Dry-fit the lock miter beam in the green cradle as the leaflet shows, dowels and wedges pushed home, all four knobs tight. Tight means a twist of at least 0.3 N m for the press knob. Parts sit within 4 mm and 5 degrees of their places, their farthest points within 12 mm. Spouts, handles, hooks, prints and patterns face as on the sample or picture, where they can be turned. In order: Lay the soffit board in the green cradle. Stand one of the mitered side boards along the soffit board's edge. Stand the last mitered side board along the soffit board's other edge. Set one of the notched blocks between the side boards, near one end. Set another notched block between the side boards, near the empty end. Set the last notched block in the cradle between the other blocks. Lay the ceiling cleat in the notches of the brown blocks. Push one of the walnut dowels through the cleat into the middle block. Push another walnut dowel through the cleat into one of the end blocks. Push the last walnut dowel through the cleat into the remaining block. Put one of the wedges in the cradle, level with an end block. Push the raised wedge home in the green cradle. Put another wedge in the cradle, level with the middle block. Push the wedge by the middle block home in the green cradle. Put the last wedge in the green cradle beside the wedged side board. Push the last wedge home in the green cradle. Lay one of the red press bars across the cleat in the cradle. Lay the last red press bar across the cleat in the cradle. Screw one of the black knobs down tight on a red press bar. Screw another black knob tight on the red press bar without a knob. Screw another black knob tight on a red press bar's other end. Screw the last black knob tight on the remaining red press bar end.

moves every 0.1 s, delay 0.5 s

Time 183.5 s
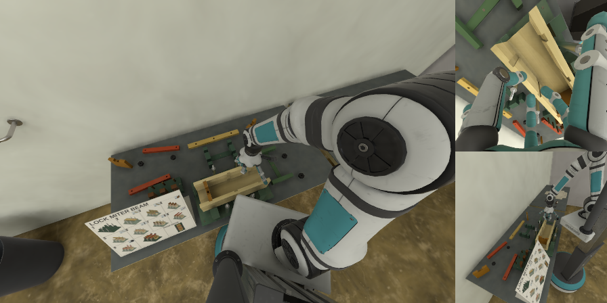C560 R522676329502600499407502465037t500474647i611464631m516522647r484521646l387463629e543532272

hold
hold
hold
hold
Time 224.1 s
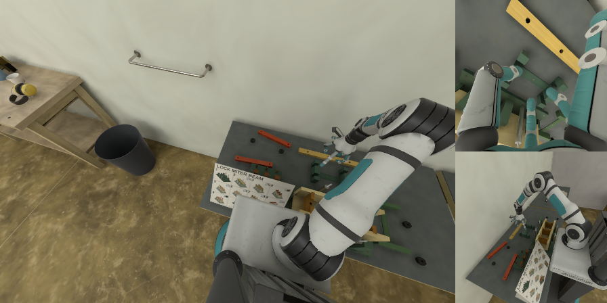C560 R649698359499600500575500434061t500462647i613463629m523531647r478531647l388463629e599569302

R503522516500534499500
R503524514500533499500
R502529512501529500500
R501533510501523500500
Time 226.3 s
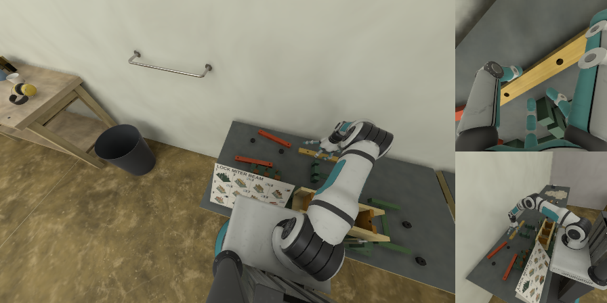C560 R653728378500600500470500405061t500462647i613463629m523531647r478531647l388463629e603602315

hold
hold
hold
hold
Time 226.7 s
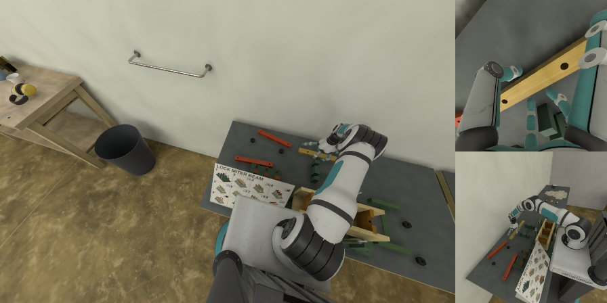C560 R653733378500600500470500405061t500462647i613463629m523531647r478531647l388463629e604606315

Rt500503500m499499500r501499500
Rt500506500m497496500r503496500
Rt500510500m495493500r505493500
Rt500511500m493491500r506491500
Rt500512500m493490500r507490500
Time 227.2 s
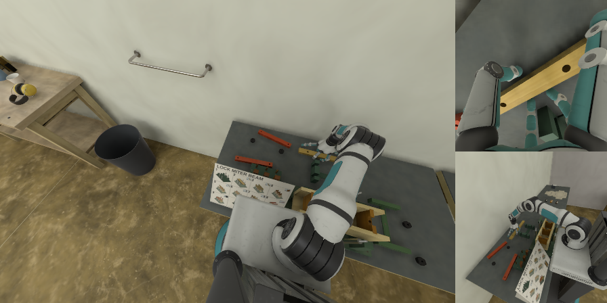C560 R653734378500600500470500405061t500462647i613463629m523531647r478531647l388463629e604607315

Rt500506500m493491500r506491500
Rt500506497i499500501m497496498r503496498
Rt500518489i496501503m491487492r508488492l504501503
R500499499t500529481i494502505m487480485r513481486l506502505
R500491499t500530480i494502505m486478484r514479485l506502505
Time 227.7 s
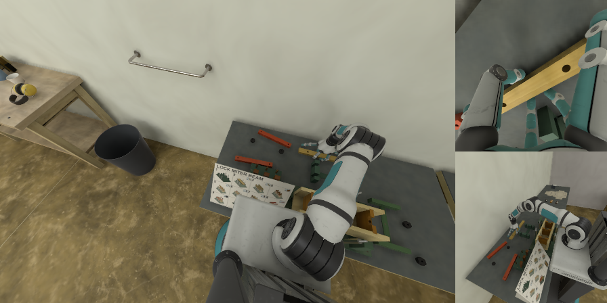C560 R653734378500600500470500405043t500473647i613463629m518524647r482524647l388463629e604607315

R499480499t500530480i494502505m487477484r513478485l506502505
R498469496i494502505m487477485l506502505
R497461492i494502505m488477485l506502504
R494457483t500529481i494502504r510477487l506502504
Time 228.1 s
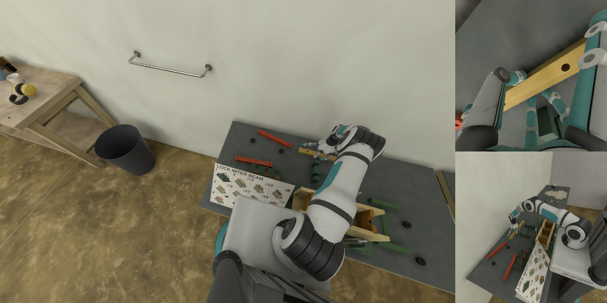C560 R653734378500600500470500405037t500475647i611464631m515522647r485522647l389464631e604607315

R490458474499500500500i494502504m488476485l506502504
R487461467498500500500i494502504m489476485l507502504
R486464464497500500500i494502504r509477487l506502504
R486467461i495502503l506502504
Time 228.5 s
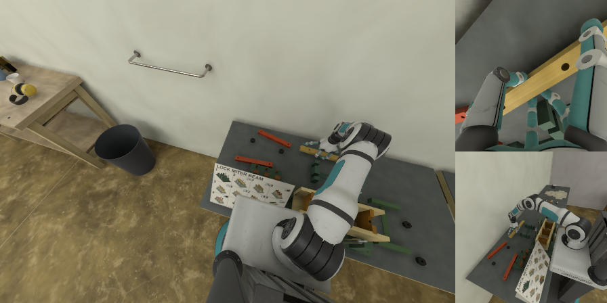C560 R652723376500600500470500405035t500476646i603467637m514522646r487522645l397466637e603596313

R485470459497499500500l505502503
R485472458m490476485l505502503
R484473458497500500500
R484474457i498500501m490475485r508476487
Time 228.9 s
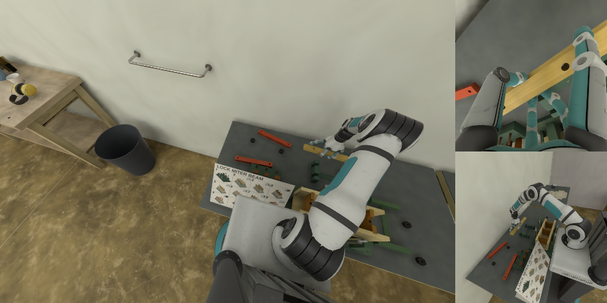C560 R648708366500600499470499405035t500476646i597468641m514522646r487522645l403468641e599575306

R484475457498500500500
R484476457497500500500
R484476456
R483477456497500499500m491475485r507476487
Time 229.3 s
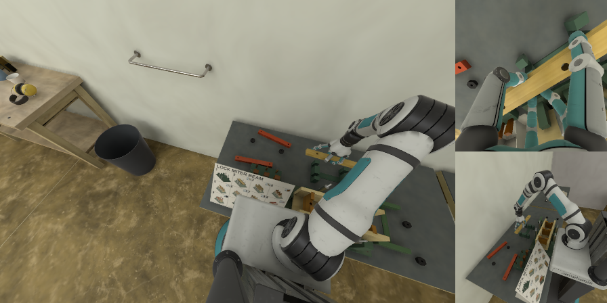C560 R642696349500600496470497405035t500476646i593470644m514522646r487522645l409471644e594558296

R483479455
R483481455498500500500
R483482454498500500500
R483486453497500500500m492475485r506476487
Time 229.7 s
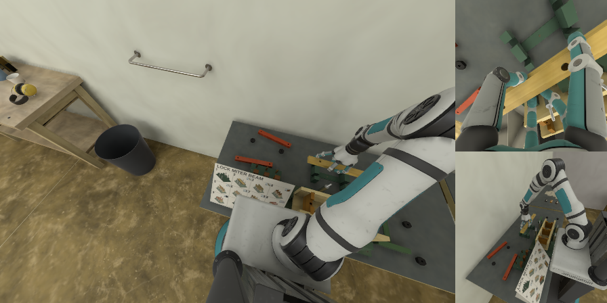C560 R635684328500600493470494405035t500475646i591470645m514522646r487522645l410471645e587546284

R483490453497500500500
R483499453497500500500
R483509456
R487522467498500500500t500530480r505476488
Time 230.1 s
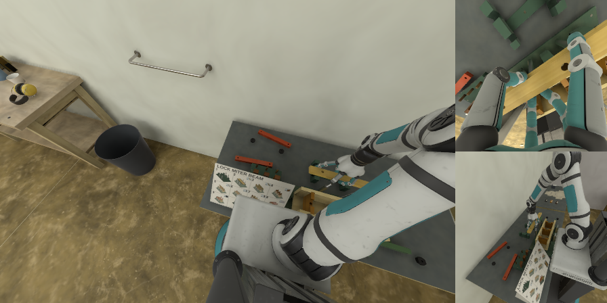C560 R627676309501600491470492405035t500475646i591470645m514521646r487521645l410471645e577536271

R493531479
R497529490m493475486r504476488
R499520497
R500509499
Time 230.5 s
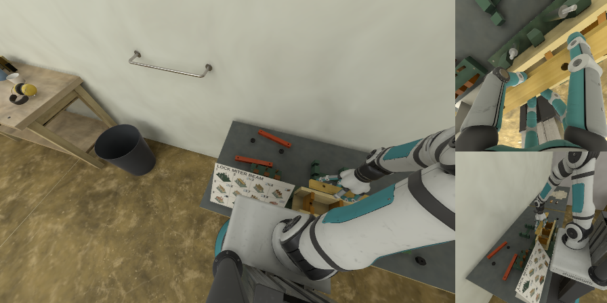C560 R620676290501599488470489405035t500475646i591470645m514521646r486521645l410471645e571532262

R500502500500500499500
hold
hold
R500499499m494475486r503476489
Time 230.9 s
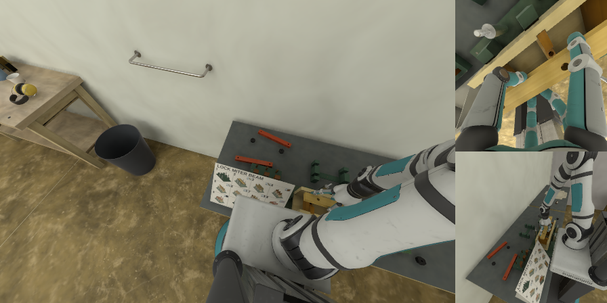C560 R618687284501599487470488405035t500475646i591470645m514521646r486521645l411471645e578535266

R499501498500500499500
R499503497501500498500
R499504498
R499504498
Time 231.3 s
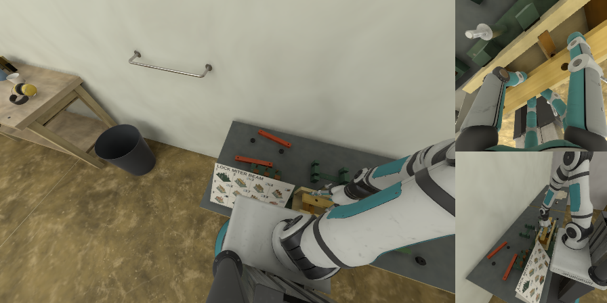C560 R618688284501599487470488405035t500475646i591470645m514521646r486521645l411471645e579536267

R500505499t500531480m495475486r502476489
R500505499
R500505500
R500505500
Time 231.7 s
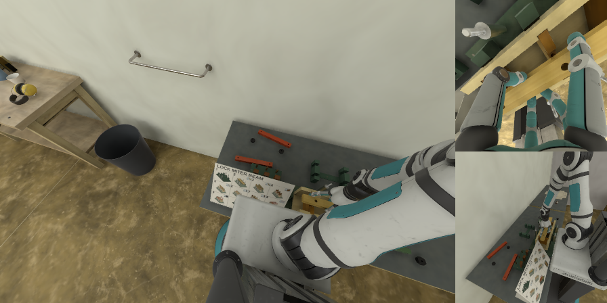C560 R618690284503599488470489405035t500475646i591470645m514521646r486521645l411471645e580536267

R500504500
R500503500m496474486r501476489
R500501500
R500500501
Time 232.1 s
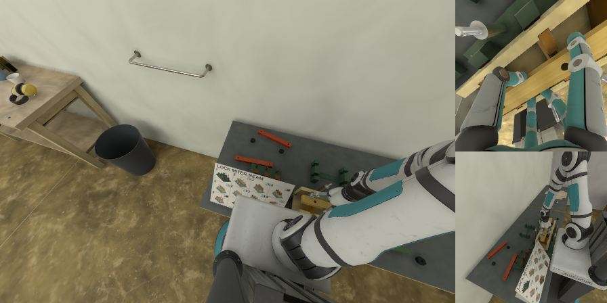C560 R618693284503599488470489405035t500475646i591470645m514521646r486521645l411471645e582537268

R500500501
R501500501
hold
R500500500501500499500m497474487r500476490
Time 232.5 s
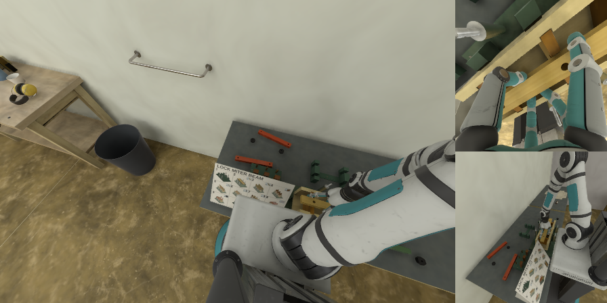C560 R618694284503599488470489405035t500475646i591470645m514521646r486521645l411471645e583538269

R499502498504500498500
R499503497507500497500
R499503497508500497500
R499504497507500498500
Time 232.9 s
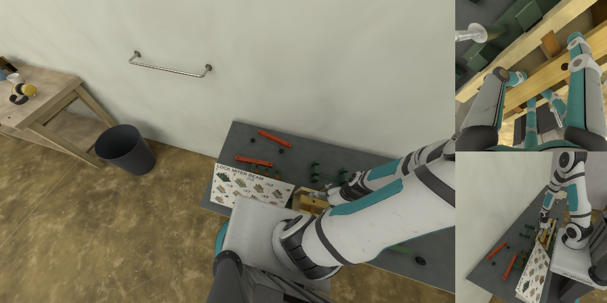C560 R618694284503599487470489405035t500475646i591470645m514521646r486521645l411471645e584538270

R499505497
R500505498501500499500
R500504499m498474487r499476490
R500504500
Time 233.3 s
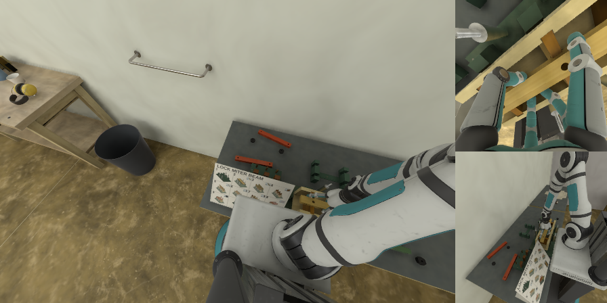C560 R618696284506600496470498405035t500475646i591470645m515521646r486521645l411471645e584538268

hold
R500499499
hold
hold
